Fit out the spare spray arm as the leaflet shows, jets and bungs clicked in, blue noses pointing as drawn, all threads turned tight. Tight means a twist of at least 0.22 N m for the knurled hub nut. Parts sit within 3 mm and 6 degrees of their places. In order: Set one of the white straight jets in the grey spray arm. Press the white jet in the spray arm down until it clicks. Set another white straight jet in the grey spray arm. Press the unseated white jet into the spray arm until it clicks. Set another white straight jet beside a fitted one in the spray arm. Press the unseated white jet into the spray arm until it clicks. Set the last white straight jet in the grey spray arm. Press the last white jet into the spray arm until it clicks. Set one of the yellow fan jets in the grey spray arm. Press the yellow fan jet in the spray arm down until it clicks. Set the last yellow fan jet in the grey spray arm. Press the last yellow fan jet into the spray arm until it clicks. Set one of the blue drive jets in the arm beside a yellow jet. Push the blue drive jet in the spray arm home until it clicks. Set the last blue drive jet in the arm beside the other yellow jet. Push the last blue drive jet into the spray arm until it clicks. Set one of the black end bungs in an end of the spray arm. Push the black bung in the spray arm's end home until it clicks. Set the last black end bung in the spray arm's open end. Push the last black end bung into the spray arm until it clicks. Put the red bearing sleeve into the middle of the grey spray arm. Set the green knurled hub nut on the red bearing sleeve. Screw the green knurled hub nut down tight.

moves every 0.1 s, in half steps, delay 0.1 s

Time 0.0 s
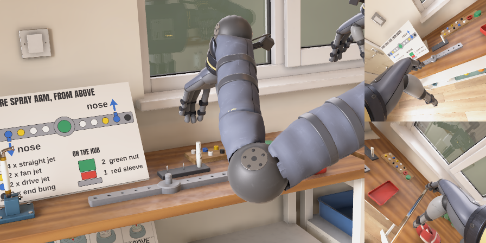C514 R614552611500600500447500585096t515488623i521606624m504606625r487607622l472604602e700536599 L511570524500600500554500416096t515512623i521394624m504394625r487393622l472396602e525570439

hold
Lm500502500
Li498500500m500519499r500511501l500502501
Li496500500m500544485r500542494l502524507
Li495500500m501554462r502563467l506554496
Lm502539457r503549448l507560468
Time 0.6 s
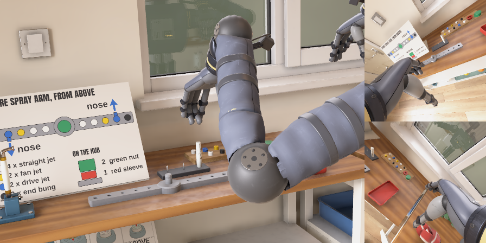C514 R614552611500600500447500585096t515488623i521606624m504606625r487607622l472604602e700536599 L511570524500600500554500416085t515512623i518395624m504429616r487425619l473412608e525570439

Li498500500m502516470l505537455
Lm501504488r501503481l501510466
Lm500501494l500500486
Lm500500496r500500498l500498495
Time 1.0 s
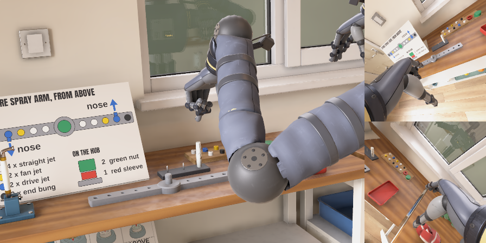C514 R614552611500600500447500585096t515488623i521606624m504606625r487607622l472604602e700536599 L511570524500600500554500416072t515512623i515395624m506456578r490460571l478462564e525570439

Lm500500497r500499496l500499497 B501500495
B504500483
Lr500500498 B508500465
R504502504 L503500506r500500499 B512499450
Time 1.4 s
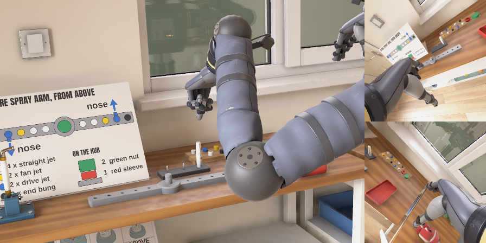C514 R618551612500600500450500586096t515488623i521606624m504606625r487607622l472604602e702536598 L513570529500600500551500414072t515512623i515394624m506456575r490460567l478461560e524570443

B514499439
R504502504 L503500506 B515499435
B516499434
B515499438
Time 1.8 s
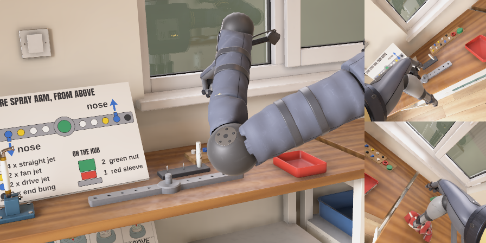C514 R642552623500600500467500594096t515488623i521606624m504606625r487607622l472604602e722536593 L523570561500600500534500406072t515512623i515394624m506456575r490460566l478461560e518570472

B513499446
B510500458
B506500474
R497498497 L497498494 B502500490
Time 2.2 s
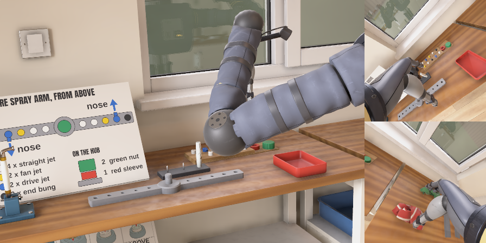C514 R663552628500600500481500598096t515488623i521606624m504606625r487607622l472604602e738536586 L536570585500600499519499402072t515512623i515394624m506456575r490460566l478461560e517570500

R493496496 L496498493
R494498497
R500500500
hold
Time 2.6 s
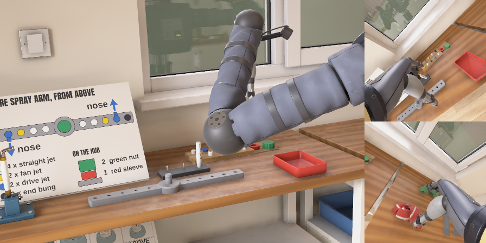C514 R663552628500600500482500598096t515488623i521606624m504606625r487607622l472604602e740536585 L536570585500600500518500402072t515512623i515394624m506456575r490460566l478461560e517570502

hold
hold
L499500499
hold
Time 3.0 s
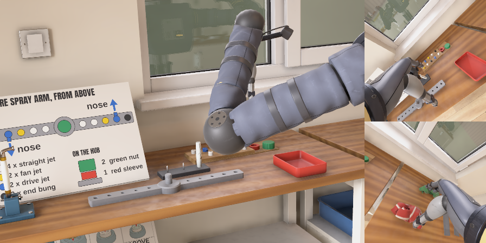C514 R664552628500600500482500598096t515488623i521606624m504606625r487607622l472604602e740536585 L536570585500600500518500402072t515512623i515394624m506456575r490460566l478461560e517570502

hold
R500502500
R500512500e500512500 L500512500e500512500
R500528500e500528500 L500528500e500530500
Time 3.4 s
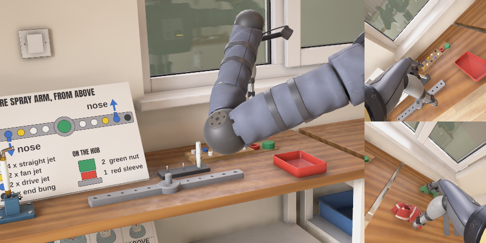C514 R664552628500600500482500598096t515488623i521606624m504606625r487607622l472604602e740536585 L536570585500600500518500402072t515512623i515394624m506456575r490460566l478461560e517570502

R500542500e501542499 L500542500e501542499
R500548500e501544499 L500548500e502544496
R500546500e501542499 L500548500e500542494
R501538499e500540500 L500538500e500538500
